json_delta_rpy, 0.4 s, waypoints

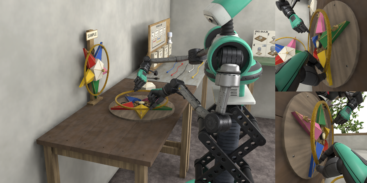R 547 -306 72, 58 27 -77, -43 90 -1, 0, tips 16 37 124, 16 55 126, 6 44 67, -10 42 60, -21 41 54. L 407 -18 68, 56 28 -78, -44 90 1, 0, tips 15 -38 124, 16 -57 126, 7 -44 67, -10 -42 60, -22 -40 54. Base. Camera 215 1582 720, 16 -93 -33, -99 -17 0

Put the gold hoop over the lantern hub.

{"right": {"position": {"x": 0.5, "y": -0.4, "z": -9.6}, "rotation": {"roll": 0.3, "pitch": -0.3, "yaw": 0.0}, "thumb": {"thumb_x": 0.2, "thumb_y": 4.1, "thumb_z": -1.1}, "index": {"index_x": 0.9, "index_y": -5.7, "index_z": -1.8}, "middle": {"middle_x": 0.0, "middle_y": -0.5, "middle_z": -0.2}, "ring": {"ring_x": -0.1, "ring_y": 0.0, "ring_z": -0.1}, "little": {"little_x": 0.4, "little_y": 0.0, "little_z": 0.2}}, "left": {"position": {"x": 0.6, "y": 0.7, "z": -8.1}, "rotation": {"roll": 0.4, "pitch": -0.2, "yaw": 0.0}, "thumb": {"thumb_x": 0.2, "thumb_y": -4.6, "thumb_z": -1.3}, "index": {"index_x": 0.6, "index_y": 6.2, "index_z": -1.9}, "middle": {"middle_x": 0.0, "middle_y": -0.5, "middle_z": -0.3}, "ring": {"ring_x": -0.1, "ring_y": -0.1, "ring_z": -0.1}, "little": {"little_x": 0.4, "little_y": 0.1, "little_z": 0.2}}}
